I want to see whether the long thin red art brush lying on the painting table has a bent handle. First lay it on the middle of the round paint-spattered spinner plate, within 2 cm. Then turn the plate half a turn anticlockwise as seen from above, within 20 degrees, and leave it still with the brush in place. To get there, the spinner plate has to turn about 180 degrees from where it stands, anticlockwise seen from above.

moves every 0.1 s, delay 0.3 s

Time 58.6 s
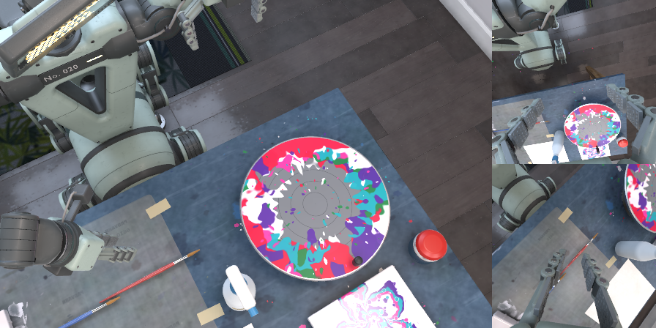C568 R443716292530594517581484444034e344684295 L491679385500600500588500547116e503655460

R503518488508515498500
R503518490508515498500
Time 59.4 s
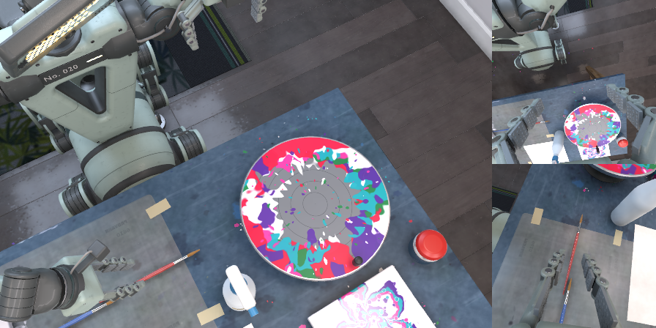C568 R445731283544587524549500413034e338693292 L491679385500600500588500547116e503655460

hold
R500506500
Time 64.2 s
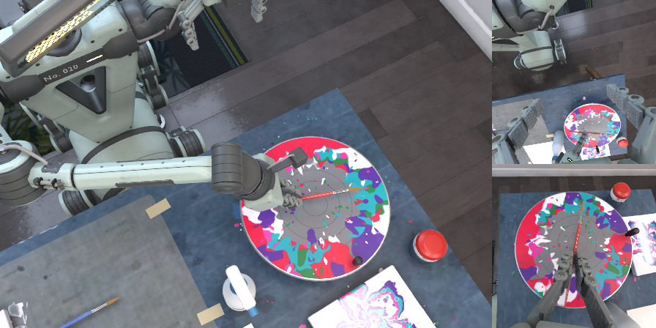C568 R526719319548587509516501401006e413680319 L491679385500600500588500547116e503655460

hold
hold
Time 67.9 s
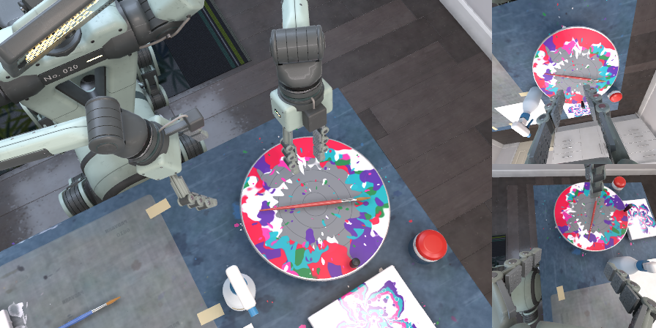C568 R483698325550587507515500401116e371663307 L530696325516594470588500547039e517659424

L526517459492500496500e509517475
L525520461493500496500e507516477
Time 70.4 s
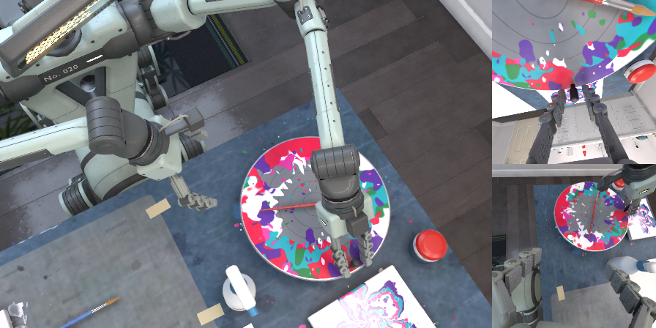C568 R483698325550587507515500401116e371663307 L551724289526584452588500547023e524673403

hold
L507499504
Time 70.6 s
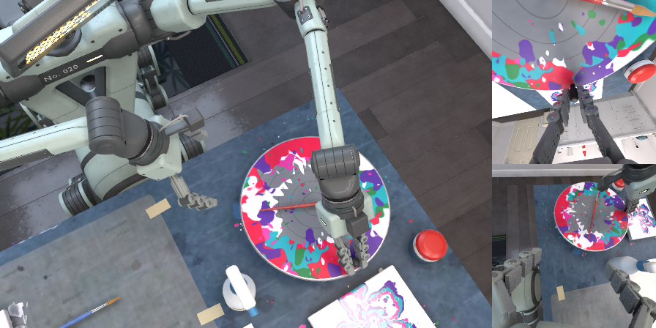C568 R483698325550587507515500401116e371663307 L551724289526584452588500547015e524673403

L514499509
L520499515
L523499520
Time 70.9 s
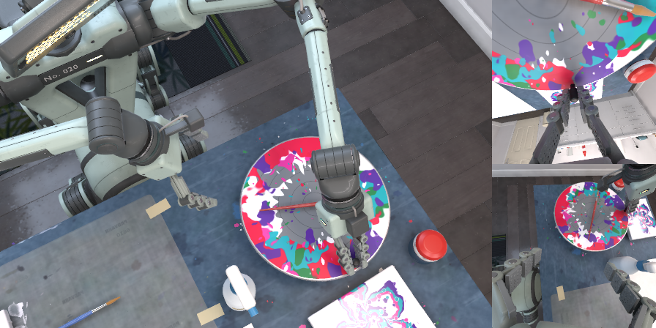C568 R483698325550587507515500401116e371663307 L552724290526584452588500547016e524673403

L526500527e511510524
L525500534e512512531
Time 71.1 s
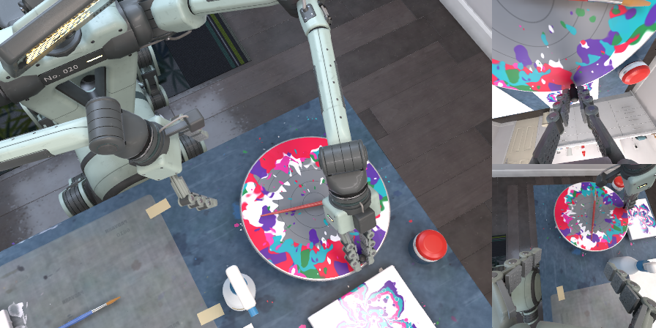C568 R483698325550587507515500401116e371663307 L556724293526584452588500547016e525674406

L521500540
L516500543
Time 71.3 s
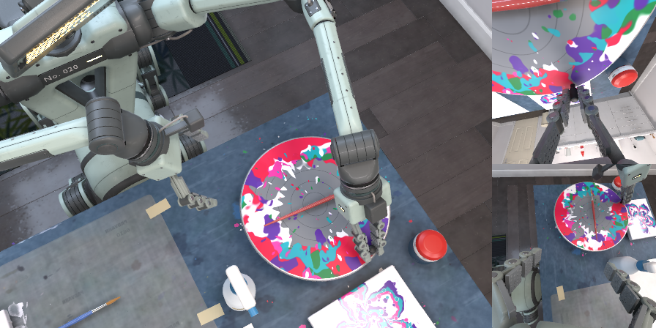C568 R483698325550587507515500401116e371663307 L562724298526584452588500548016e528676411

L509500544
L503500545
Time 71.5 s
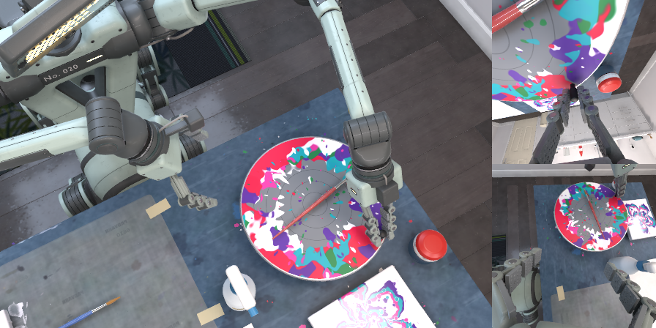C568 R483698325550587507515500401116e371663307 L567724307526584452588500547016e530678419

L496500545
L490500544
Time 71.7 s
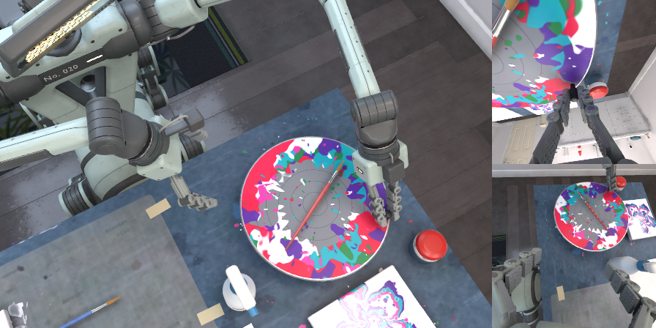C568 R483698325550587507515500401116e371663307 L569724317526584452588500548016e531681429

L483500541e501527539
L477500539
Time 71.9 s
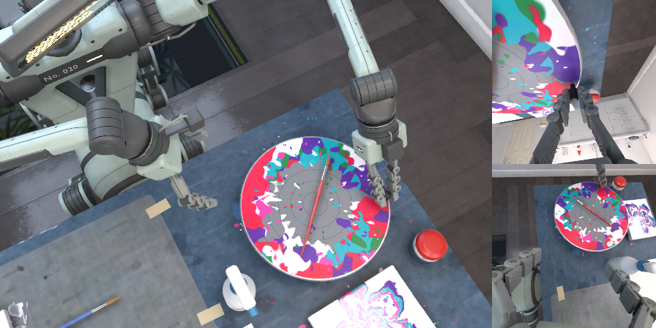C568 R483698325550587507515500401116e371663307 L568724327526583452588500547016e532685439

L471500535
L467500531
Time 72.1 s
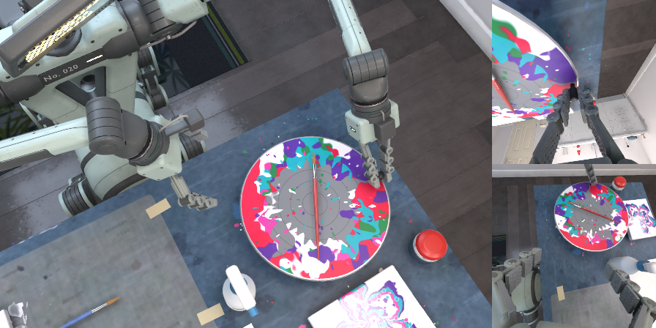C568 R483698325550587507515500401116e371663307 L565724336526583451588500547016e532691448

L463500526
L460500520
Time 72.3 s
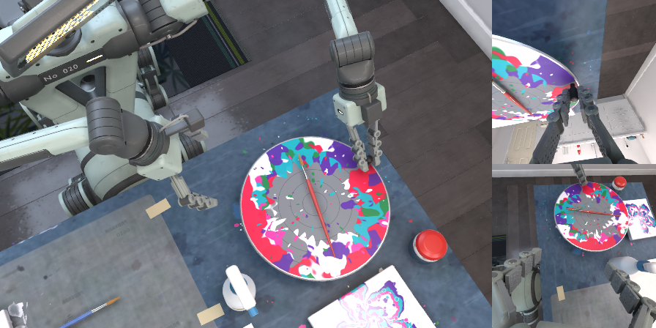C568 R483698325549587507515500401116e371663307 L559724344527583451588500548016e532698455

L456500514
L454500508
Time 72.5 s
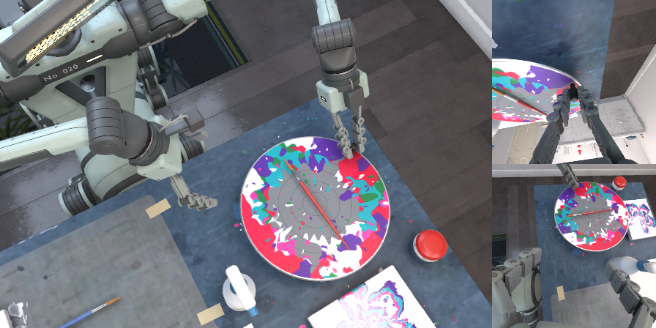C568 R483698325549587507515500401116e371663307 L551724350527583452588499548016e531704459

L456501501
L459501495
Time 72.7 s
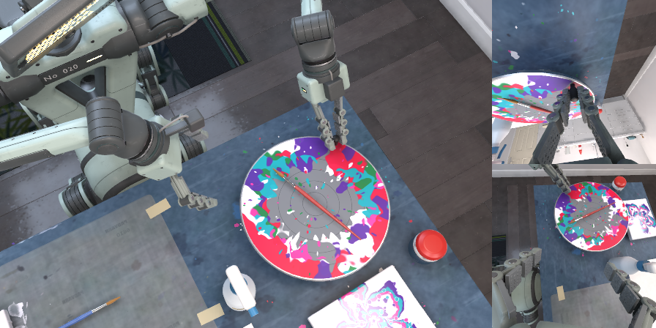C568 R483698325549587507515500401116e371663307 L541724354527583452588499548016e531707461

L465501492
L472500490e501481490
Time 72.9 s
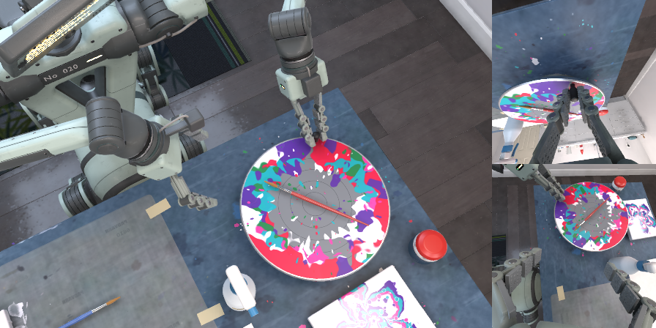C568 R483698325549587507515500401116e371663307 L531724354527583452588499548016e531705461

L480500491e501485491
L487500493
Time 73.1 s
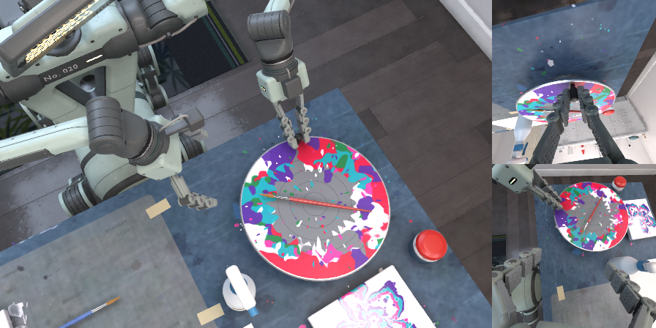C568 R483698325549587507515500401116e371663307 L523724352527584452588499548016e531699459

L493500497
hold
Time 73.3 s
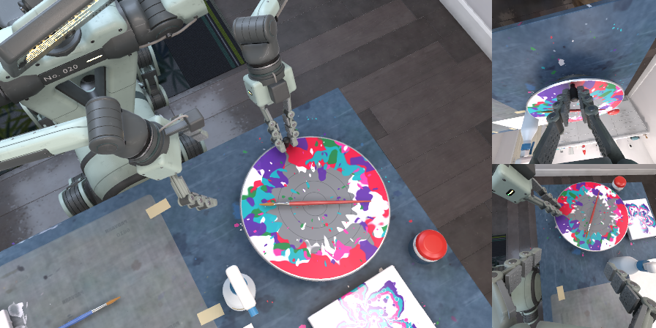C568 R483698325549587507515500401116e371663307 L519724350527584452588499548016e531696457

hold
L500500500
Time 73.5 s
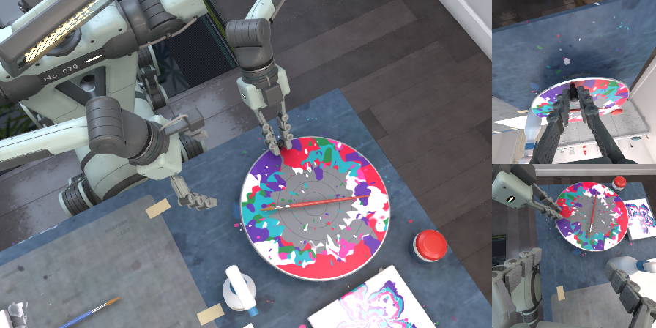C568 R483698325549587507515500401116e371663307 L517724350526584452588499548016e531694456

L500500500500501501530
hold
L500500500500500500500
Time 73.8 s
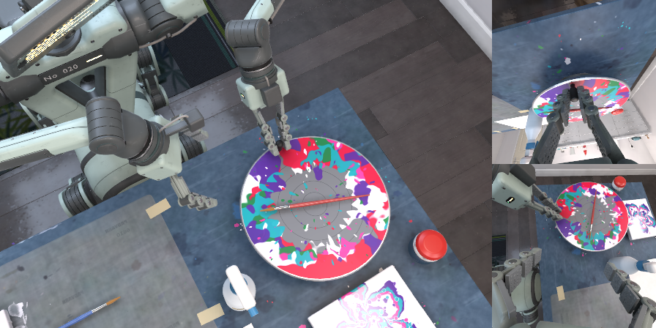C568 R483698325549587507515500401116e371663307 L517724350526584452588500548015e531694456

hold
hold
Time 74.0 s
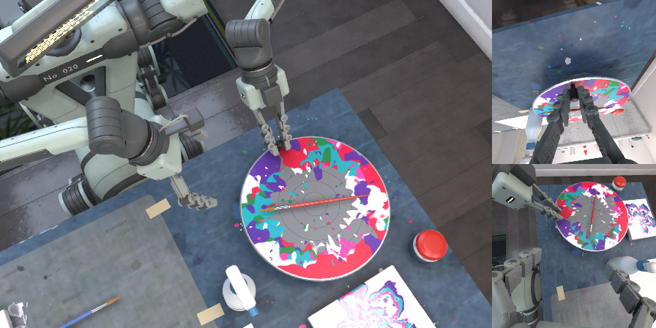C568 R483698325550587507515500401116e371663307 L517724350525584452588500547016e531694456

hold
L500500500
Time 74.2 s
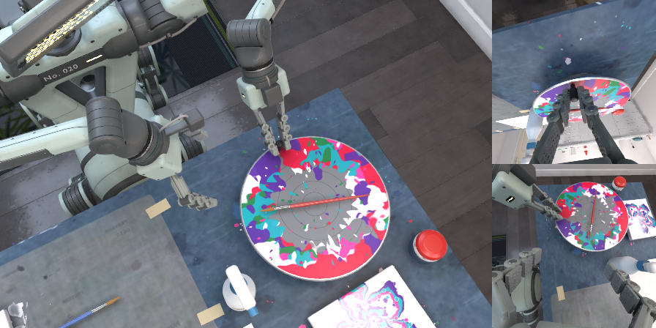C568 R483698325550587507515500401116e371663307 L517724349526584452588500547017e531694456

hold
L500498500
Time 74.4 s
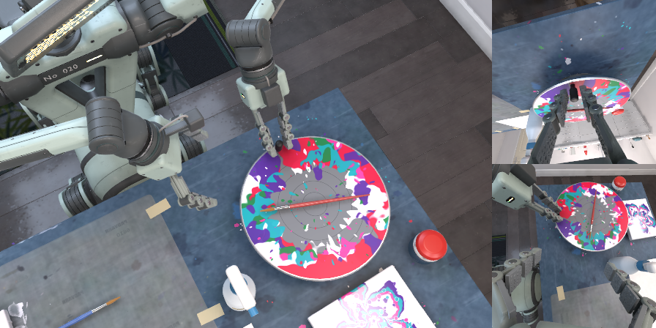C568 R483698325550587507515500401116e371663307 L517724350526584452588500547038e531694456

L500488500
L500476502501500500540
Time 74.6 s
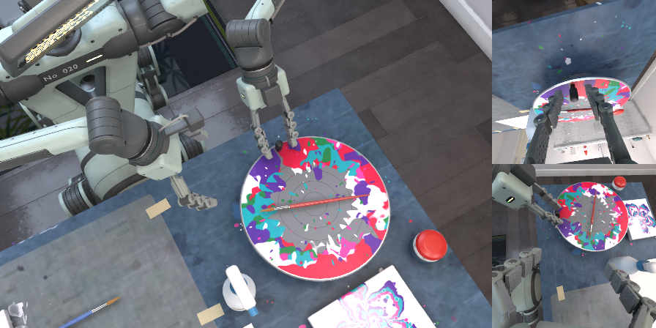C568 R483698325550587507515500401116e371663307 L517724350526584452588500547046e531694456

L498465507503500502540
L496460513505500503540
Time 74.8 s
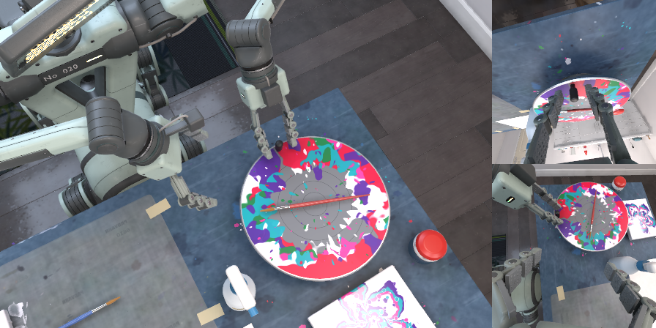C568 R483698325549587507515500401116e371663307 L517723350526584452588500547046e530693456

L494461521506500503540
L493467526506500503540
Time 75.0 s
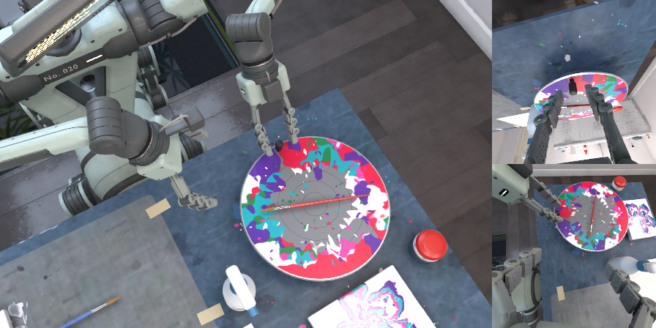C568 R483698325549587507515500401116e371663307 L517717350525585453588500547046e529689455

L494474525505500503540
L495481521504500502540
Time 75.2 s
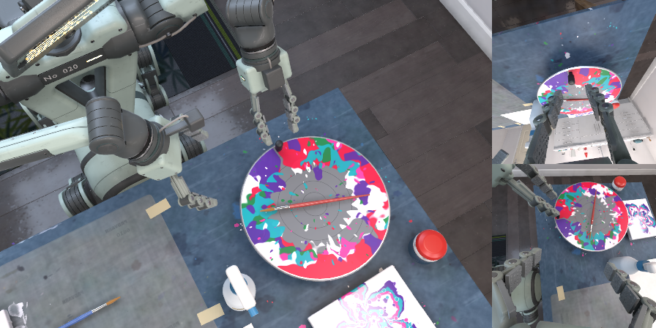C568 R483698325549587507515500401116e371663307 L516707354523587457588500547055e528685455

L497490512503500501530
hold
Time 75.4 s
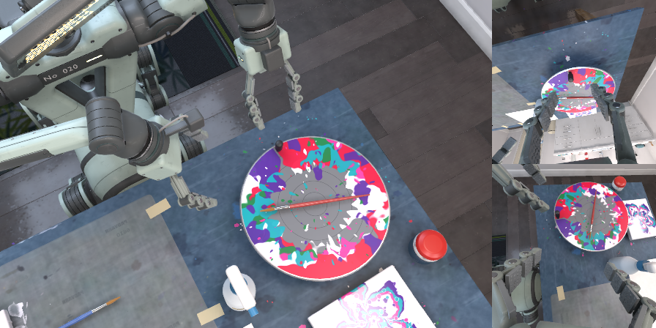C568 R483698325549587507515500401116e371663307 L514700360521589460588500547081e526683457

L500501500
hold
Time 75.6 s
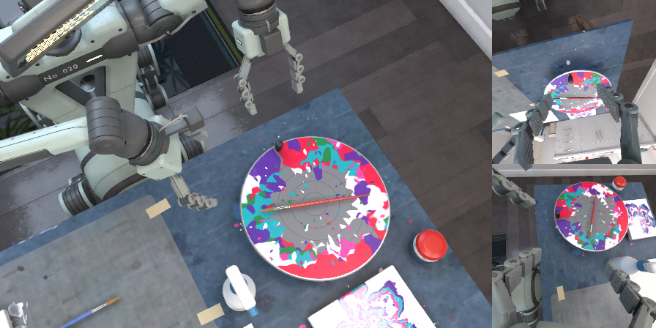C568 R483698325549587507515500401116e371663307 L513696364520590462588500547095e526683457

hold
hold
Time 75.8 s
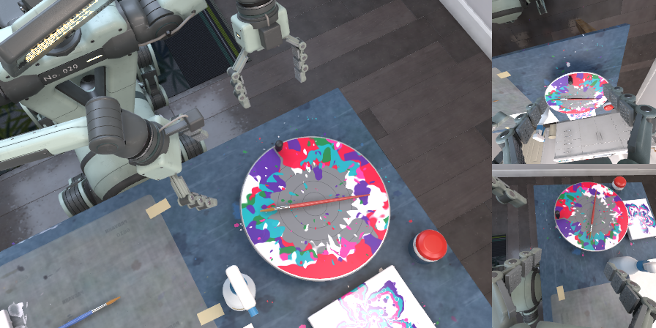C568 R483698325549587507515500401116e371663307 L513696364519591463588500547116e526682457

hold
hold
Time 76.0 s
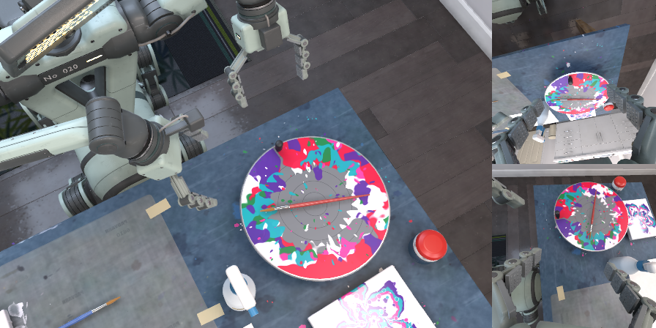C568 R483698325550587507515500401116e371663307 L513696364519591463588500547116e526682457

hold
hold
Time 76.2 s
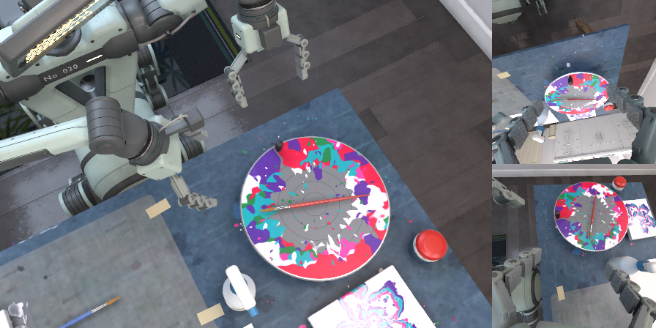C568 R483698325550587507515500401116e371663307 L513697364519591463588500547116e526682457

hold
hold
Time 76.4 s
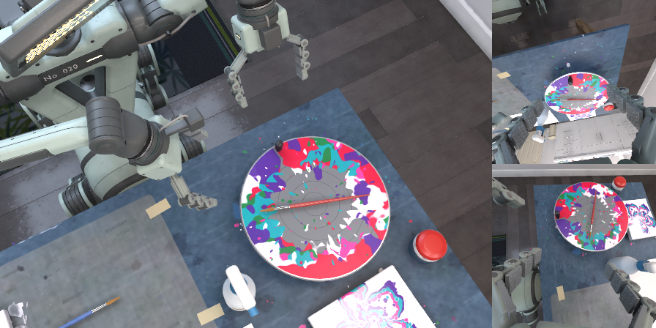C568 R483698325550587507515500401116e371663307 L513697364519591463588500547116e526682457

hold
hold
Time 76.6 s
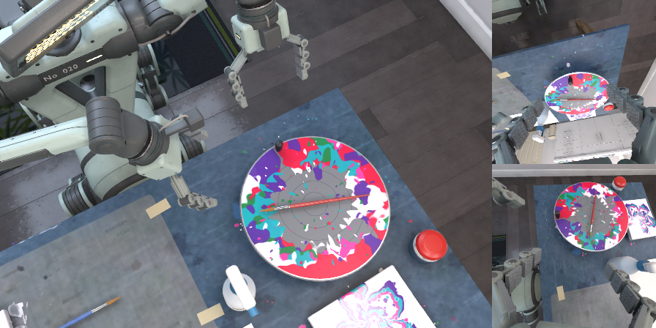C568 R483698325550587507515500401116e371663307 L513697364519591463588500547116e526682457

done
